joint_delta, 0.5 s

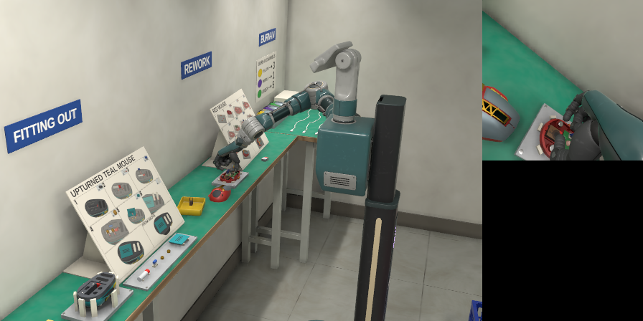R joints 106 61 -121 116 52 -54 71, 543 -214 832, 0 -1 -100, 100 -1 0, 13, tips 17 27 107, 17 67 108, 6 43 74, -10 40 66, -21 39 59. Torso joints 591. Base. Camera -219 1731 1656, 32 -88 -35, -94 -34 1

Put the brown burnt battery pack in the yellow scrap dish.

R448489499485448524535501t500499500i501500500m500500500r500500500l500500499 B500500500
